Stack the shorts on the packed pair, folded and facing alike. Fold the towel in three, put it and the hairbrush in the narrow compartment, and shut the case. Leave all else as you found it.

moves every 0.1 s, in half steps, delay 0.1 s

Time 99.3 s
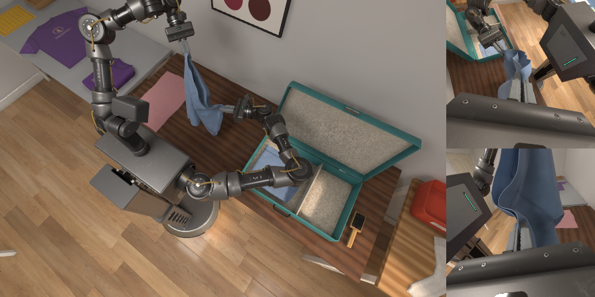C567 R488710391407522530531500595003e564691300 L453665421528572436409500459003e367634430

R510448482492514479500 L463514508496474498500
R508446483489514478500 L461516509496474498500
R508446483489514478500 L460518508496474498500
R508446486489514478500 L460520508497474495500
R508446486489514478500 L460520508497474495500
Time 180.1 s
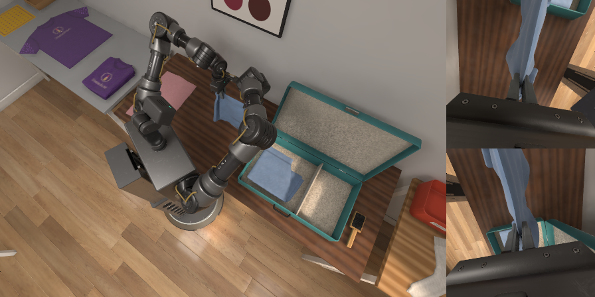C567 R525725394490599507557500582007e521652325 L491725417510599493443500418007e430651453

R503502498 L498502501
R503500498498500497500
R503500498498500497500 L497500502502498503500
hold
hold
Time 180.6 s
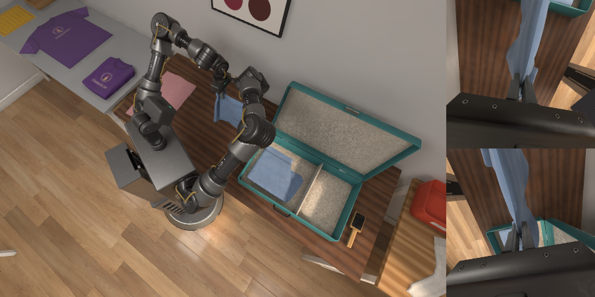C567 R525725394492600506557500582007e520652326 L492725417508600495444500417007e431650452

hold
hold
B503500491
B507500476
R507500496 L500500500 B513500458
R512502493 B517499444
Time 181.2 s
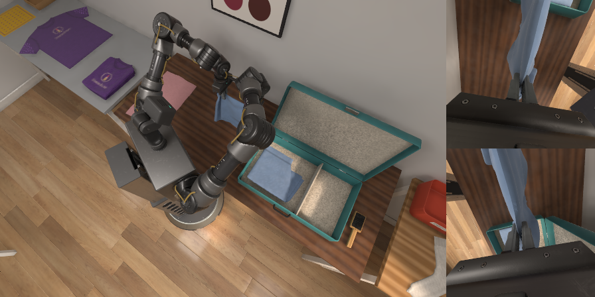C567 R527725392493600506559500581007e521652324 L494725415508600494441500419007e436650452

L508502498502502503500 B519499436
B520499435
R500498493499502498500 B519499441
B515499451
R497498499 B510500467
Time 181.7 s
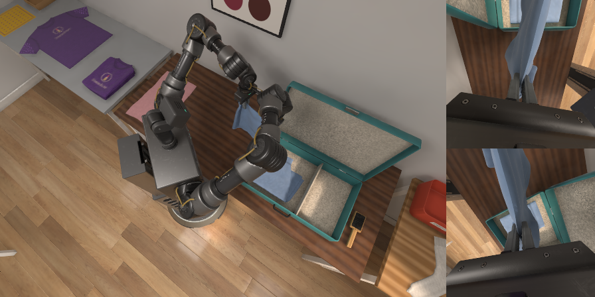C567 R550725366494600507577500564007e527652301 L525725397505600493423500436007e478650446

L491498505 B505500485
R497498502 L491498508
hold
hold
hold
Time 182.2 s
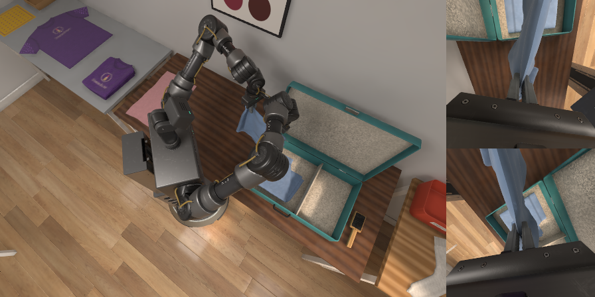C567 R553725362495600507580500560007e528652299 L528725394505600493420500439007e482650446

hold
hold
hold
hold
R498498501500500500500 L498500501500500500500
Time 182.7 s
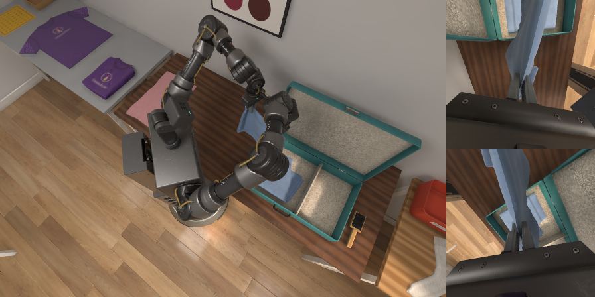C567 R553725362495600507580500561007e528652299 L528725394505600493421500439007e482650446

hold
R501500497
hold
hold
hold
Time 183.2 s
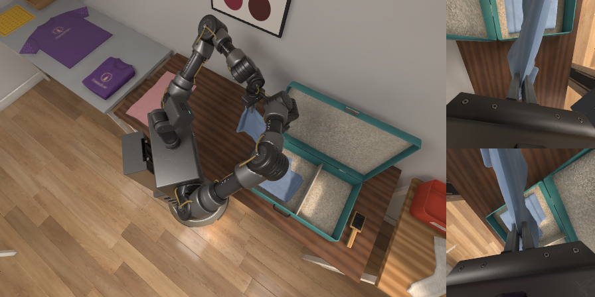C567 R553725362494600508579500561007e528652299 L528725394505600493421500439007e482650446

hold
hold
hold
hold
hold
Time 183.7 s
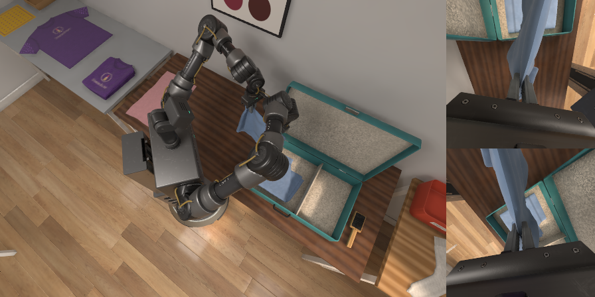C567 R553725362494600508579500561007e528652299 L528725394505600493421500439007e482650446

hold
hold
hold
hold
hold
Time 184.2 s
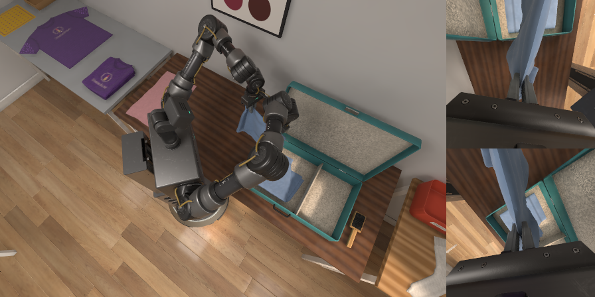C567 R553725362494600508579500561007e528652299 L528725394505600493421500439007e482650446

hold
hold
hold
hold
R512498497501496497500 L506496491502496499500
R526496496502492496500 L515496482503490498500
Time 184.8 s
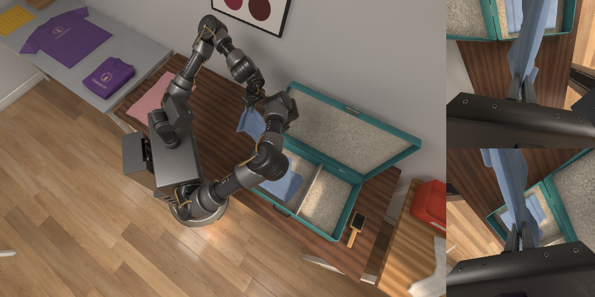C567 R553725362494600508579500561007e528652299 L528725394505600493421500439007e482650445

R542494496504486495500 L524494469506484494500e512482458
R552494494507482496500 L532494464508480493500e511472444
R560494491509478495500 L541494459506478491500e514476435
R563496488509476492500 L545496459506474491500
R563496488509476492500 L548496459508474490500
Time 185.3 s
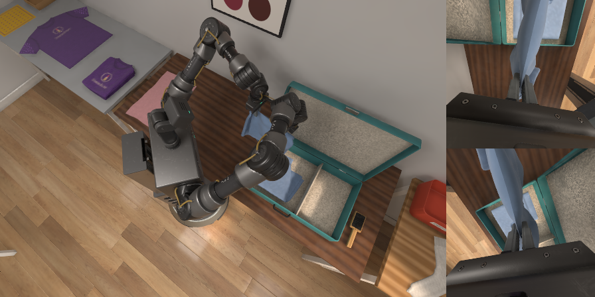C567 R565724361497599512569493572007e529654299 L536724386511599499432507427007e487646432

R562496486509478492500 L550496463508476490500
R563498480511484491500 L555500467508482490500
R569500475513492490500 L561502465510488489500
R573502470513498490500 L568502466513494490500
R572506468513500490500 L573504465513498490500
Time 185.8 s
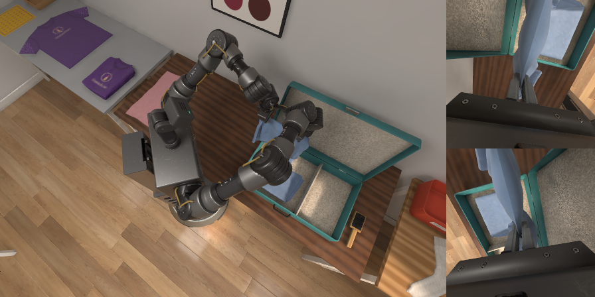C567 R580724357501598520558483580007e532656296 L549724378517598508445516418007e493646417

R567508471513502490500 L568506473513498490500
R555508478513502490500 L557510482513498490500
R536514490511502491500 L538514493513500490500
R517518501511502491500 L520520502511500491500e508506474
R507534508510502494500 L507534508509500492500e508508490
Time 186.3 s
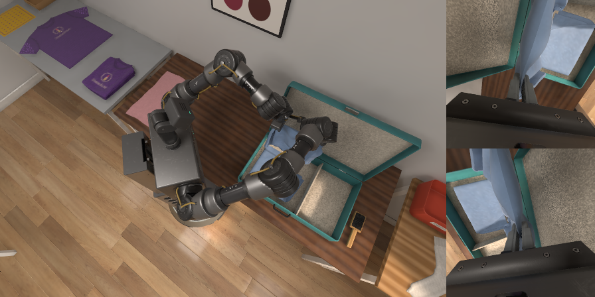C567 R595727351509595531557470576007e538662286 L565727372525595520448530420007e500651398

R503548510510500494500 L502548508509498492500
R504562507509500495500 L504562507509498492500
R506562506509500495500 L506564506509500495500
R502556503507502496500 L502558503505500497500
R501542502504502495500 L499542503504500495500
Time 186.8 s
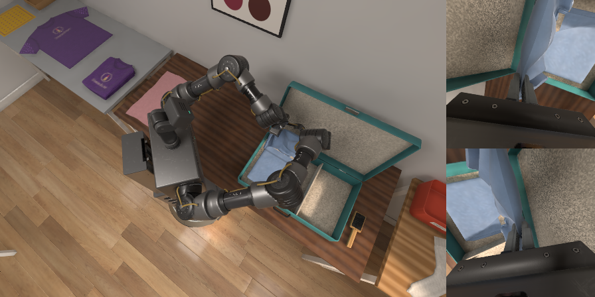C567 R597739353513592537556462574007e543669280 L566739374529592526451538422007e504656397

R498522504502500496500 L498522501
R497506502 L498506501
hold
hold
hold
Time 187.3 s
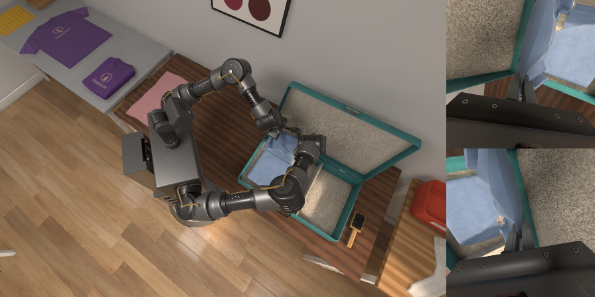C567 R597745353515591539555460573007e545672277 L566745374531591528451541423007e506659397

hold
hold
L498496501
hold
hold
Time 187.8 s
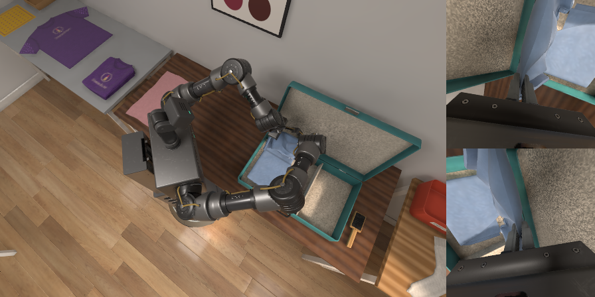C567 R597745353515591539555460573007e545672277 L566745374531591528451540423007e506659397

hold
hold
hold
hold
hold
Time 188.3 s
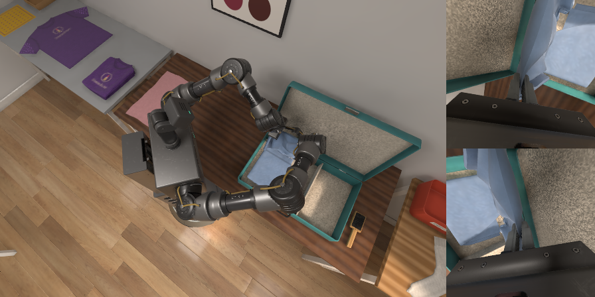C567 R597745353515591539555460573007e545672277 L566745374531591528451540423007e506659398

hold
hold
hold
hold
hold
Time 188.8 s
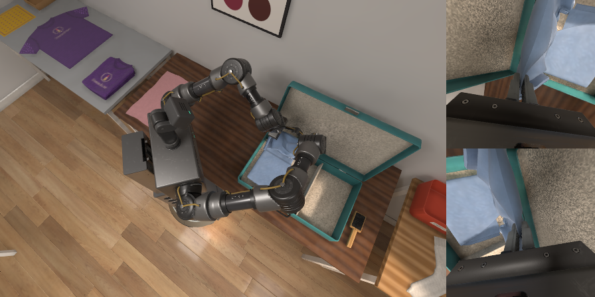C567 R597745353515591539555460573007e545672277 L566745374531591528451540423007e506659398

hold
R499508498e499500498 L497510499
R499522498e503506498 L499524498
R500536500 L499538498
R502546499 L502546499
R501554497 L500552500e516528495
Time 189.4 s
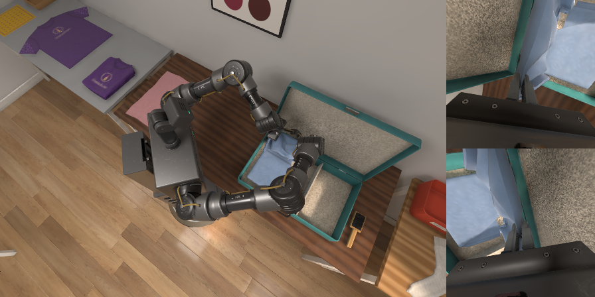C567 R597750353515591538555460573007e546674277 L566750374531591528451540423007e508661398

R499554498503500501500 L500552500e516528492
R497552499 L498550497500498500500
R499546498 L498548497
R497542495 L495544496
R495538491 L493538492
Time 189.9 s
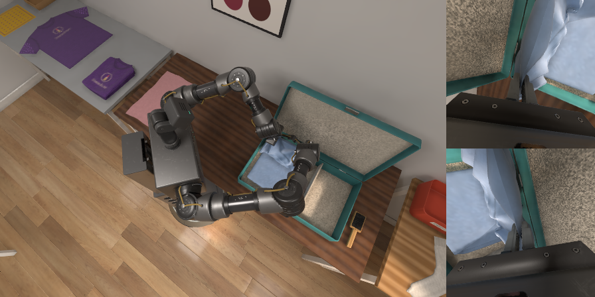C567 R597764352515591539556459572007e550683276 L566764374531591528452540422007e513670396

R487534482498500501500 L487534482498500501500
R478530471 L480530470
R472526461498500501500 L472528461498502501500
R469526456498500501500e498500459 L469526456498502501500
R466526452 L466526452
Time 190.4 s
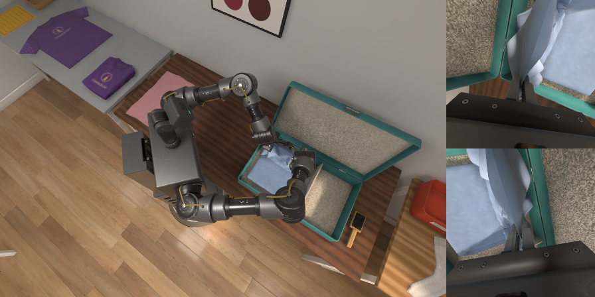C567 R592771346514591538556461573007e551686270 L561772367530591527451539422007e515674393

R466526452497500502500 L465526454497500502500e502512464
R468526454 L468528454
R470528458495498503500 L471528459495500503500
R472532461493498504500 L472532461493500504500e510530489
R474534462492498507500 L474532464493500504500e515542498
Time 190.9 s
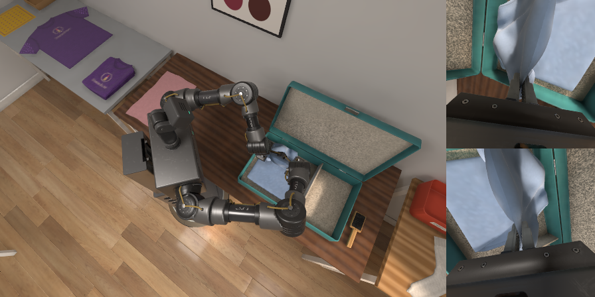C567 R584778334513593536556464574007e550687260 L553779356529593524450536421007e516678386

R474534464492498507500 L474534464493500504500
R474534464493500504500 L474534464492502507500
R473532463493500504500 L474534462491502505500
R473532463493498504500e502528476 L474532462491500505500
R473532463492498507500 L473534463491500505500
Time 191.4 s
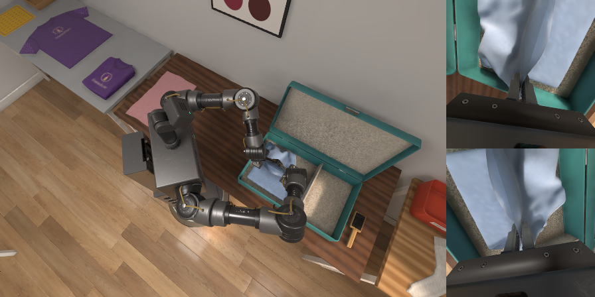C567 R577788324508595529557472577007e550691254 L546788346524596517448528419007e519688383

R475534463492500507500 L474534464491502505500
R475534463488498507500 L473534463490502506500e508536498
R472534461486498508500 L472534461487502510500e511548507
R471532464485498509500e504520500 L473532463486502511500e511550510
R473534463486498511500e504528495 L474534464485502509500
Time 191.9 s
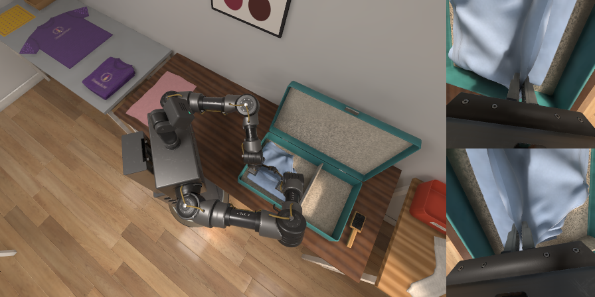C567 R571796316502598521558482580007e550694252 L540796337518598509446518418006e520696382

R475532463486498511500e504526500 L475532463485502509500e507548508
R477528465487498510500 L477530465486502508500e507550512
R479522473488498507500 L481522472488502507500e504542507
R484518482491500505500 L485516483491500505500e502528508
R492508491495500503500 L492508491
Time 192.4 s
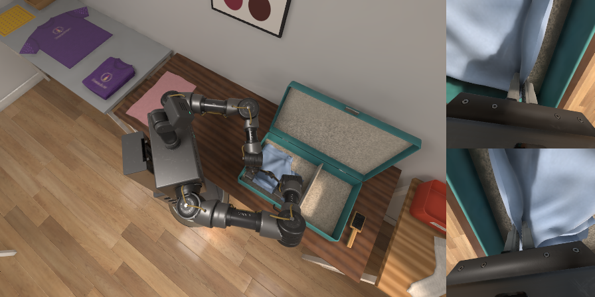C567 R565803307494599510557495582007e551700252 L535804329511599498444504417006e522708385

L495504496
hold
R499500498
hold
hold
hold
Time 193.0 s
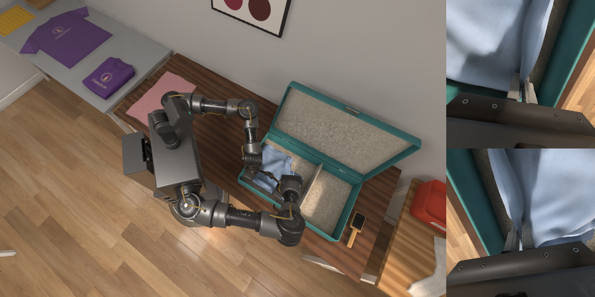C567 R565804307493599509557497582007e551700252 L534804328511599497444504417006e522709385

R500502500 L500502500
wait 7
R497500499
R497508499498500501500 L499506498497502502500
R497516499497500502500 L499514498
R497520499495500503500 L499520498496502505500
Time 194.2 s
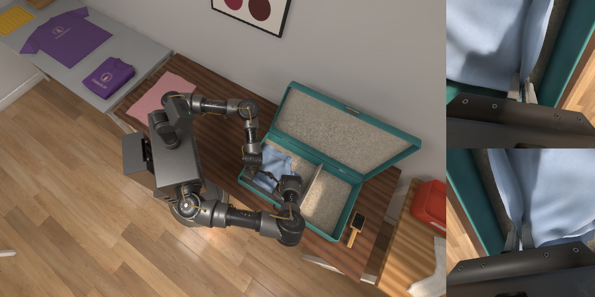C567 R565805307493599509557497582007e552702253 L534805328510599496443503418006e522711385

R499518498 L499520498496500505500
R499514498496498500500 L500514500497500502500
hold
R503508501498500501500
hold
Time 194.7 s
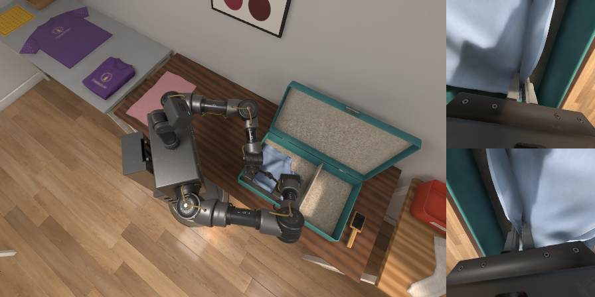C567 R564807306492600506557500582007e552703255 L534807328509599494443500418007e522712386

hold
R502508499502500499517 L503508501501500502518
hold
R503506501500500500500
hold
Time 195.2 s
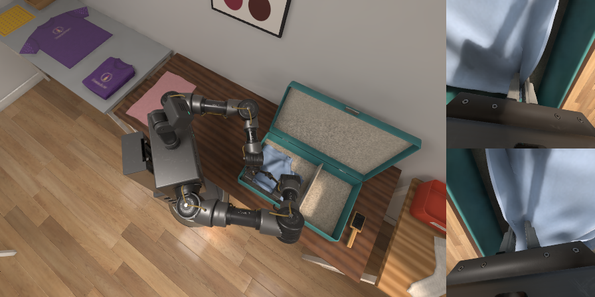C567 R564808306492599506557499582025e552703254 L534807328508600494443500418012e522712386

hold
hold
R500502500500500500526 L501504502500500500526
hold
hold
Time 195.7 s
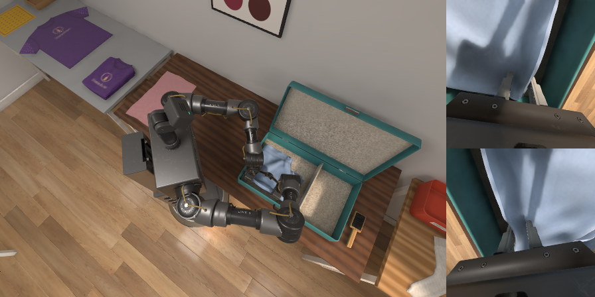C567 R565808306492599506557500582024e552703255 L534808327508600494443500418038e522713386

hold
R501500502
hold
hold
hold
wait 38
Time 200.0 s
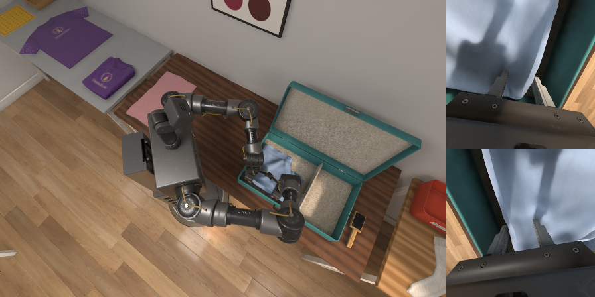C567 R565808306492599506557500582050e552703255 L534808327508600494443500418050e522713386

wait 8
R499484498 L499486498
R498466497 L496468498497500499500
R500442496e492454491 L496444498
R501426495 L497426502
R504410495 L496412505
R504410495498502501500 L494412509
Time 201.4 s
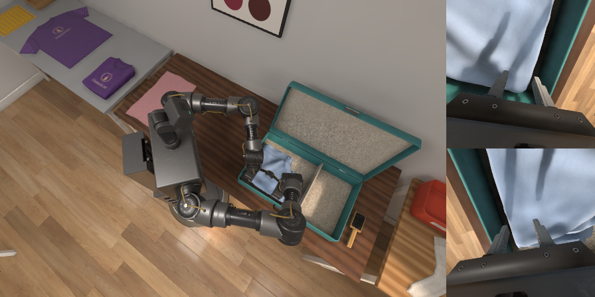C567 R565798305492599506557500582050e551695253 L534798327509599493443499418050e522706388

R503414498498512501500 L493416511
R499420498498524501503 L493424516500500500503e491440520
R495426496500532500500 L490432522499500498500e488434526
R490430495499532498500 L489436528499500498505e484428531
R488432491499532498500 L484440535e482434536
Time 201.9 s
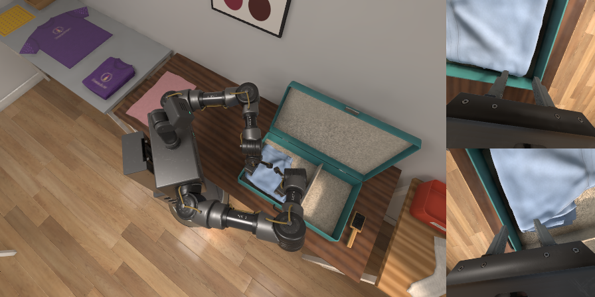C567 R565775304493600507570500571053e545681247 L531776331510599493443499418050e519687395

R483434492498532501504 L484444543500500500507
R482440490498534501500 L482448548499500498500
R479446489498534501500 L483454553
R476454487500530500500e477470477 L480462556
R474460488500528500500 L479472555500500500500
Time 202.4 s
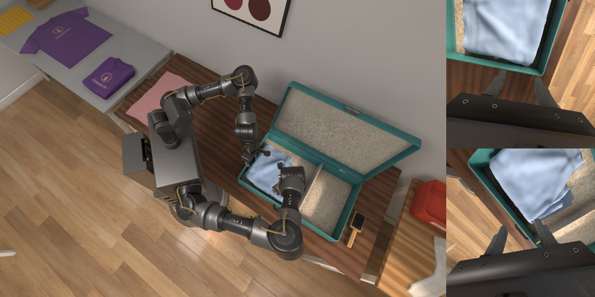C567 R561761302495600507586500551057e541675242 L528764341511599492443500418057e516678405

R478470490500522500500 L483480545
R481478493498516501503 L487488536500500500503
R491490496498508501500 L495494522
R497496499500504500500
R500500500
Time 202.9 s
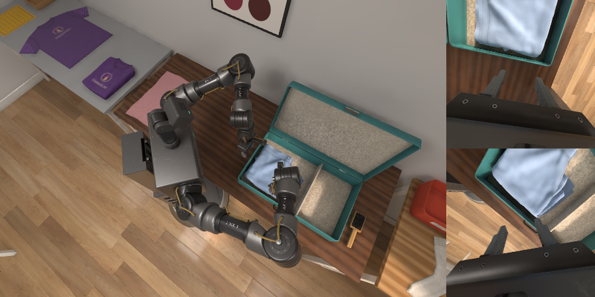C567 R556754300497600508594500535061e537670238 L524759352512599492443500418060e513674416

hold
L499500498
hold
hold
hold
hold
